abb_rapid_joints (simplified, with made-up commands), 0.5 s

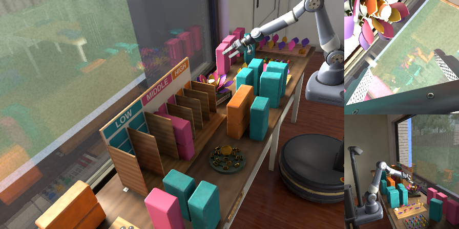R joints -16 32 85 52 10 -13, 667 209 307, 76 36 -54, 3 81 58, 105. Torso joints 576. Base. Camera -25 1717 1094, 52 -61 -60, -82 -55 -16
MoveAbsJ [-16.3,32.2,84.6,52.4,9.7,-13.2], v10, fine, tool0;
g_MoveTo 105.3;
Set_torso [575.7];
Set_base [0.0,0.0,0.0];

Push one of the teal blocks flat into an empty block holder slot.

MoveAbsJ [-16.3,32.3,84.6,52.4,9.7,-13.1], v300, fine, tool0;
Set_base [39.1,-141.2,0.0];
